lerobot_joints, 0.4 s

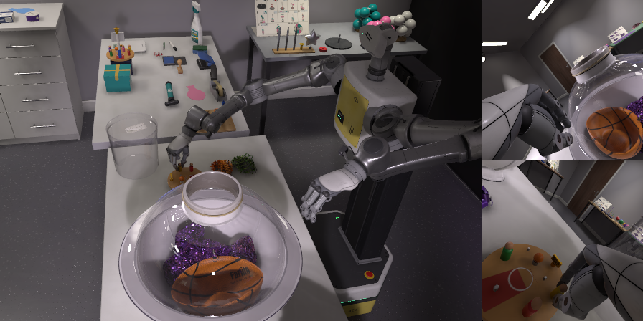R joints 53 36 -53 79 51 -51 20, 787 -149 30, 4 4 -100, 87 49 5, 2, tips 16 36 134, 19 62 135, 7 48 68, -11 47 60. L joints 52 132 -64 134 38 -33 89, 505 552 397, 39 15 -91, -85 -31 -42, 8, tips 17 -38 134, 25 -62 136, 7 -63 135, -12 -64 131. Torso joints 660. Base. Camera 908 1290 1204, -21 -76 -62, -97 23 5
{"right_j1.pos": 52.8, "right_j2.pos": 36.3, "right_j3.pos": -53.1, "right_j4.pos": 79.1, "right_j5.pos": 50.7, "right_j6.pos": -51.4, "right_j7.pos": 20.2, "right_grip.pos": 2, "right_thumb_x.pos": 16.3, "right_thumb_y.pos": 36.5, "right_thumb_z.pos": 133.8, "right_index_x.pos": 18.7, "right_index_y.pos": 61.7, "right_index_z.pos": 135.1, "right_middle_x.pos": 6.8, "right_middle_y.pos": 48.2, "right_middle_z.pos": 68.0, "right_ring_x.pos": -10.8, "right_ring_y.pos": 46.5, "right_ring_z.pos": 60.5, "left_j1.pos": 52.3, "left_j2.pos": 131.9, "left_j3.pos": -64.1, "left_j4.pos": 134.5, "left_j5.pos": 38.4, "left_j6.pos": -33.5, "left_j7.pos": 89.2, "left_grip.pos": 8, "left_thumb_x.pos": 16.5, "left_thumb_y.pos": -38.5, "left_thumb_z.pos": 134.3, "left_index_x.pos": 24.6, "left_index_y.pos": -62.2, "left_index_z.pos": 135.6, "left_middle_x.pos": 6.5, "left_middle_y.pos": -62.9, "left_middle_z.pos": 135.5, "left_ring_x.pos": -11.6, "left_ring_y.pos": -63.7, "left_ring_z.pos": 131.1, "t1.pos": 660.4, "forward.pos": 0.0, "left.pos": 0.0, "turn_left.pos": 0.0}

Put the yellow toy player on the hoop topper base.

{"right_j1.pos": 52.4, "right_j2.pos": 35.8, "right_j3.pos": -53.3, "right_j4.pos": 78.3, "right_j5.pos": 50.4, "right_j6.pos": -50.6, "right_j7.pos": 19.9, "right_grip.pos": 0, "right_thumb_x.pos": 22.3, "right_thumb_y.pos": 69.4, "right_thumb_z.pos": 118.8, "right_index_x.pos": 23.7, "right_index_y.pos": 29.7, "right_index_z.pos": 119.1, "right_middle_x.pos": 6.8, "right_middle_y.pos": 48.3, "right_middle_z.pos": 68.0, "right_ring_x.pos": -10.8, "right_ring_y.pos": 46.6, "right_ring_z.pos": 60.5, "left_j1.pos": 52.2, "left_j2.pos": 131.8, "left_j3.pos": -64.0, "left_j4.pos": 134.4, "left_j5.pos": 38.4, "left_j6.pos": -33.5, "left_j7.pos": 89.2, "left_grip.pos": 8, "left_thumb_x.pos": 16.5, "left_thumb_y.pos": -38.4, "left_thumb_z.pos": 134.3, "left_index_x.pos": 25.0, "left_index_y.pos": -63.0, "left_index_z.pos": 135.6, "left_middle_x.pos": 6.6, "left_middle_y.pos": -62.8, "left_middle_z.pos": 135.2, "left_ring_x.pos": -11.6, "left_ring_y.pos": -63.5, "left_ring_z.pos": 131.1, "t1.pos": 660.4, "forward.pos": 0.0, "left.pos": 0.0, "turn_left.pos": 0.0}
